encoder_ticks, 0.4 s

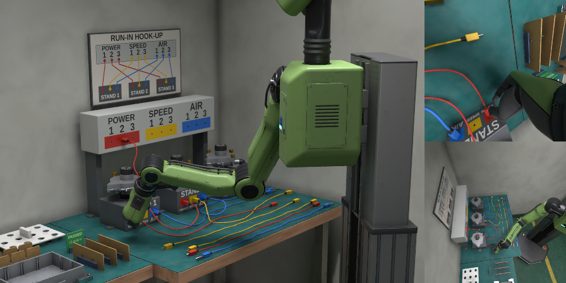R joints 13 24 91 -84 -74, 499 -431 60, 5 -86 -51, 48 47 -74, 4, tips 16 34 123, 16 62 124, 6 43 73, -10 41 65. Torso joints 714. Base. Camera 430 1581 733, -8 -97 -21, -100 8 -1
2197,2319,3086,1097,1212,4,16,34,123,16,62,124,6,43,73,-10,41,65,714,0,0,2048

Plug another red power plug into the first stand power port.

2207,2337,3018,1152,1211,1,15,33,123,16,61,124,6,44,73,-10,41,65,714,0,0,2048
